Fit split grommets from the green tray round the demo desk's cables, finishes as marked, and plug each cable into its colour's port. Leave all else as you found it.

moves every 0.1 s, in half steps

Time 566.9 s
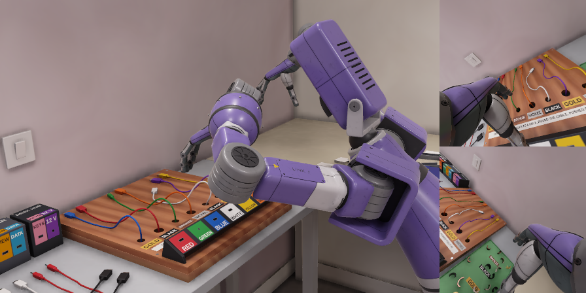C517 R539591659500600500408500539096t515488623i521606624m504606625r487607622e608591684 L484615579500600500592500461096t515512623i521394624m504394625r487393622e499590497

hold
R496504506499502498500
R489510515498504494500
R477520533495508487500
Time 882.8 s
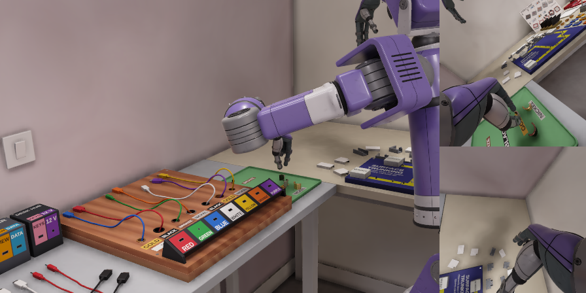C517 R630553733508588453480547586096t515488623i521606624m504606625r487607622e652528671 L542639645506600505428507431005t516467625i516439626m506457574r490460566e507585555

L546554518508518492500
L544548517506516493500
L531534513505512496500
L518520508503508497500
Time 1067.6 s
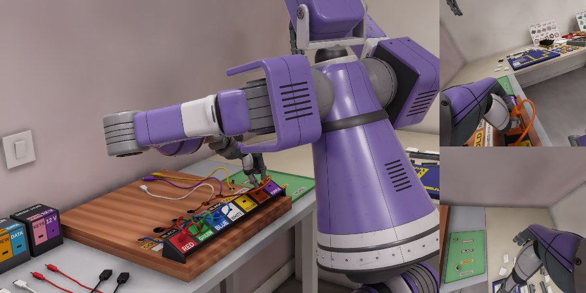C517 R563553692508588453480547586096t515488623i521606624m504606625r487607622e585527629 L519634596531594484441506420007t515469624i515438626m507455562r490456555e442576530

L499502503
hold
hold
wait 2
L499502503494502500500
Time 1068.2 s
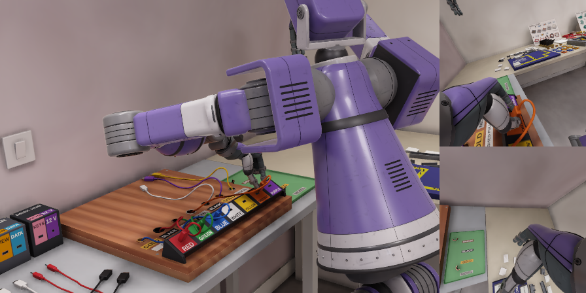C517 R563553692508588453480547586096t515488623i521606624m504606625r487607622e585527629 L519634597530594484441505420007t515469624i515438626m507455563r490456555e442576530

L498506505489504500500
L499508507491504499500
L498508505497504499500
L494510502502504499500
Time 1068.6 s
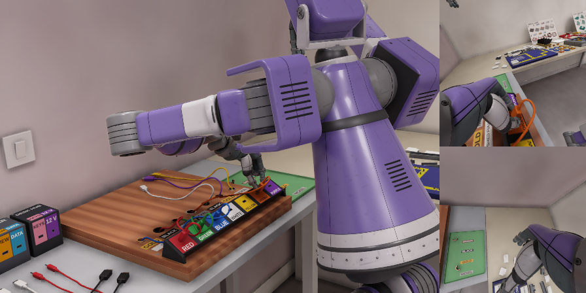C517 R563553692508588453480547586096t515488623i521606624m504606625r487607622e585527629 L518636598530593478438502421007t515469624i515438626m507455563r490456555e443577533

L494510500506506498500
L494512500505508496500t501485496i502515495
L492514501505506496500t501482494i503518493
L491516504504504498500t501480493i504521492
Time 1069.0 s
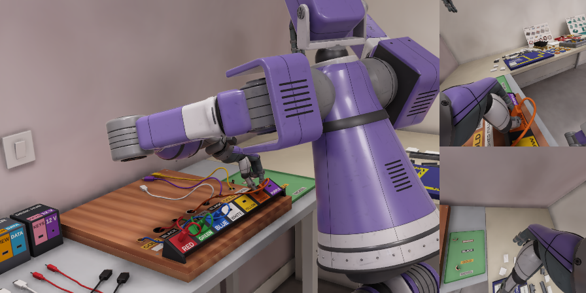C517 R563553691508588453480547586096t515488623i521606624m504606625r487607622e585527629 L517638598532593481435507425007t517468624i516438626m507455563r490456555e443580531

L493516503504502498500t500477491i504524490
Lt501475490i505526489
L500500500500500500500t500472489i506529487
L500500500
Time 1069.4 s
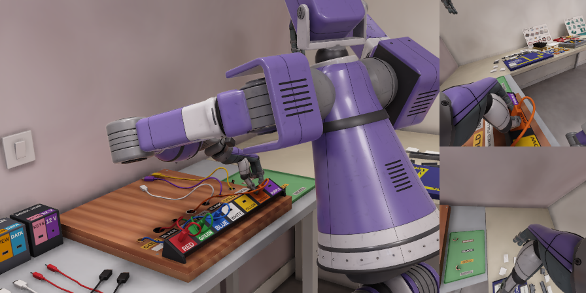C517 R563553691508588453480547586096t515488623i521606624m504606625r487607622e585527629 L517638598532593481434508425006t517468624i515438625m507455563r490456555e443580531

hold
hold
hold
hold
L497502499498496501500t500475490i505527488
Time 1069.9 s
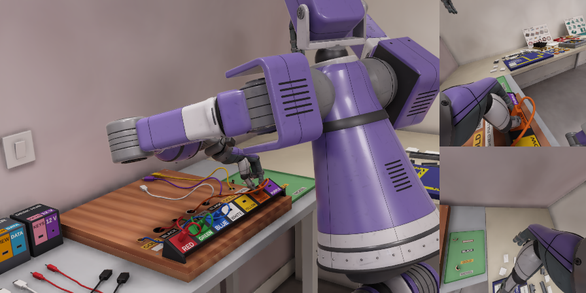C517 R563553692508588453480547586096t515488623i521606624m504606625r487607622e585527629 L517638598532593481434508425006t517468624i515438625m507455563r490456555e443580531

L500502500497494503500t499488496i502512496
L500502500497494503500t500501500i499500500
Lt500501500i499499500
Lt500501500i500499500
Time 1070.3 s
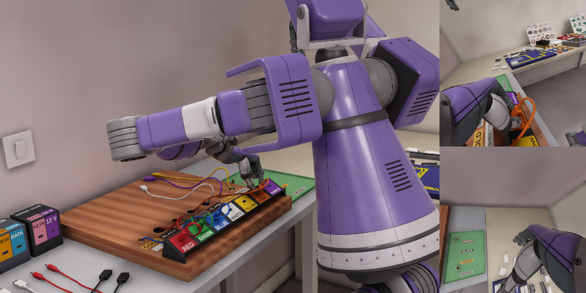C517 R563553692508588453480547586096t515488623i521606624m504606625r487607622e585527629 L517638598532593481437505422009t517470624i515436626m507455563r490456555e443579531

Lt500502500i500499500
L496494502t500504500i500497500
L493484505t499506500i500494499m500502503r500502504
L490468506t499504500m500501507r500501505
L488460507t499502500i500498500m500499507r500501505
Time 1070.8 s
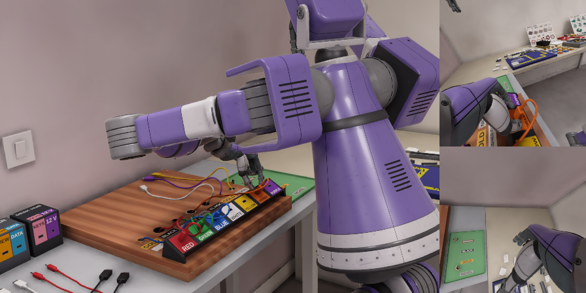C517 R563553692508588453480547586096t515488623i521606624m504606625r487607622e585527629 L515633599532593481437505422017t516475624i515430625m507457568r490458559e442577531

L488464507m500500506r500501505
L492476506t499500500m500500505r500501505
L497488503r500501504
hold
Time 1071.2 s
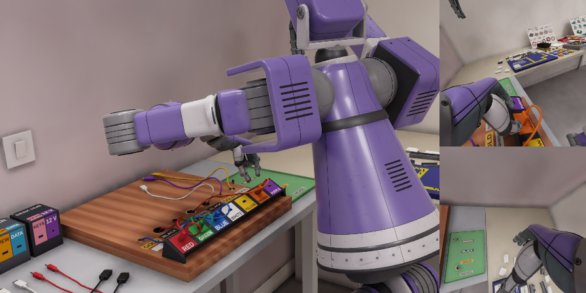C517 R563553692508588453480547586096t515488623i521606624m504606625r487607622e585527629 L514629600532593481437505422017t515475624i515430626m507456573r490459565e442576531

L500500500r500501501
hold
L498498501t500499501i500502500
L494490502501502502500t500497500i500505499
L487476505504502505500t500499500i500501500
L471452514508504510500
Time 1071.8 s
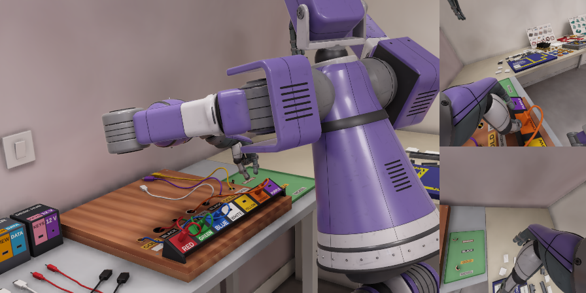C517 R563553692508588453480547586096t515488623i521606624m504606625r487607622e585527629 L512626601530594482436505423014t515474624i515434625m507456574r490460566e441574531

L455438523511508515500e493458499
L428444534518512523500e493456499
L405466543527516530500e495470493
L394490548532518535500e496488491
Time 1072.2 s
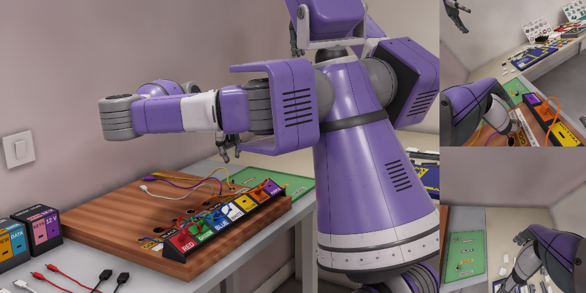C517 R563553692508588453480547586096t515488623i521606624m504606625r487607622e585527629 L497616608514599493429505429015t515474624i515432626m507456574r490460566e440567530

L386502554538520539500e496496491
L385514552539520538500e497506486
L383514553540518535500e498512484
L388520548537516532500e499520487
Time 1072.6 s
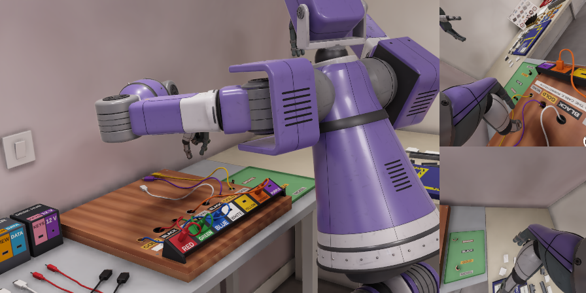C517 R563552692508588453480547586096t515488623i521606624m504606625r487607622e585527629 L472617621488597522419503441015t515474624i515432626m507456574r490460566e439567527

L395534545534516529500e501530493
L401542543531514524500e504536500
L413548540527510517500e510538509
L421556535521508513500
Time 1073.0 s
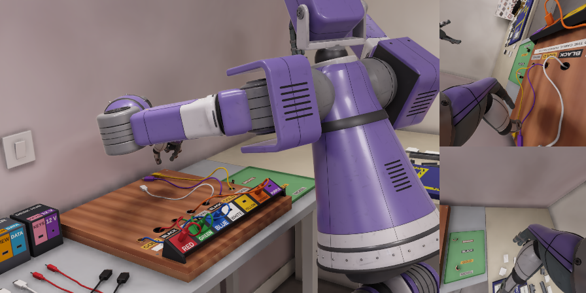C517 R563553692508588453480547586096t515488623i521606624m504606625r487607622e585527629 L449626631476586545413501450015t515474624i515432626m507456574r490460566e441575527

L431558533518506512500
L435558531515506511500
L444550527513506510500
L458538519509504507500
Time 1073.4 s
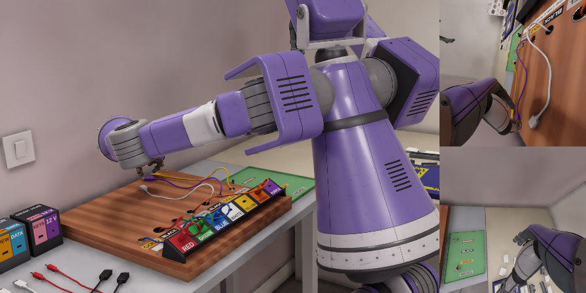C517 R563553692508588453480547586096t515488623i521606624m504606625r487607622e585527629 L435637638472579555411500455015t515474624i515432626m507456574r490460566e446584534

L476524510506502504500
L489510505
hold
hold
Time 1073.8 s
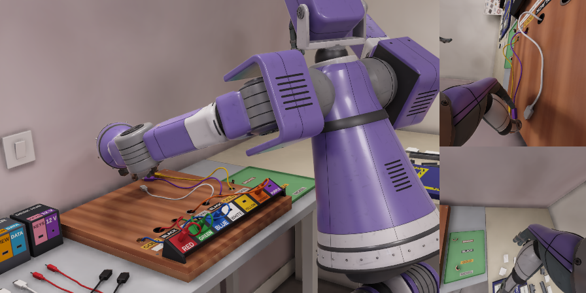C517 R563553692508588453480547586096t515488623i521606624m504606625r487607622e585527629 L432640640471577557410500455015t515474624i515432626m507456574r490460566e448587537

hold
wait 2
L500498500
L501498502
hold
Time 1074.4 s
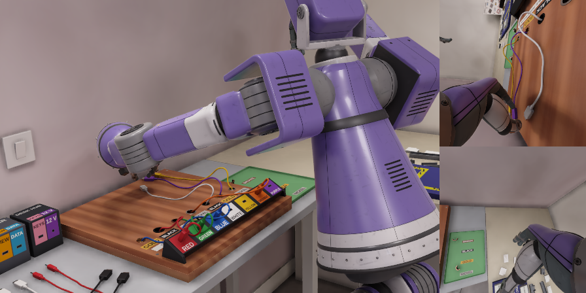C517 R563553692508588453480547586096t515488623i521606624m504606625r487607622e585527629 L432640640471577557411500455015t515474624i515432626m507456574r490460566e447586537

hold
hold
L500504500
L499512498
L499524498
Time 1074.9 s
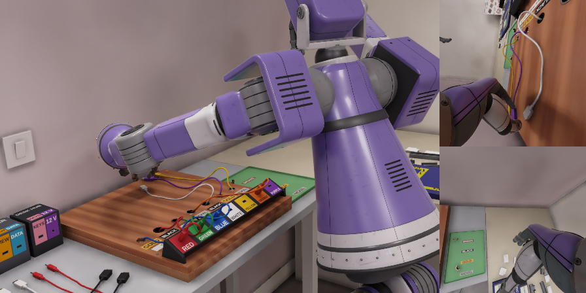C517 R563553692508588453480547586096t515488623i521606624m504606625r487607622e585527629 L432641640471577557411500455015t515474624i515432626m507456574r490460566e448587537

L499532498500502500500
L499532498
L500526500
L500518500
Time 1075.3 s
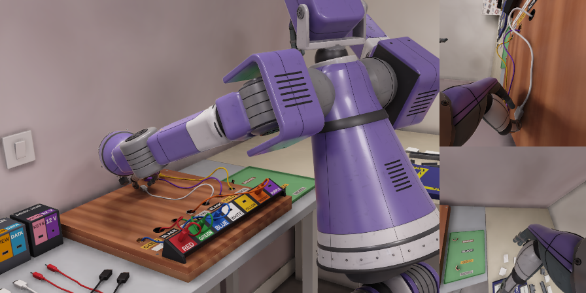C517 R563553692508588453480547586096t515488623i521606624m504606625r487607622e585527629 L432648640472577558410500456015t515474624i515432626m507456574r490460566e450590539

L500510500
hold
hold
hold
Lt500496500i500506500
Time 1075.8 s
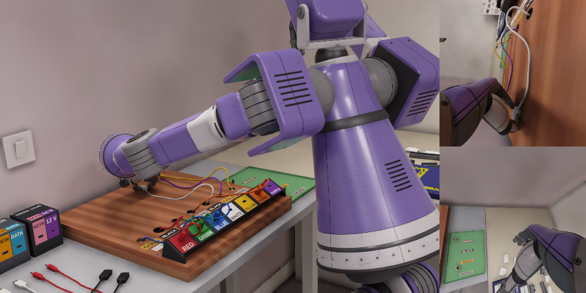C517 R563553692508588453480547586096t515488623i521606624m504606625r487607622e585527629 L432649640472577558410500456015t515474624i515432626m507456574r490460566e451591539

hold
Lt500495500i500506500
Lt500496500i501507500
Lt500496500i501508499
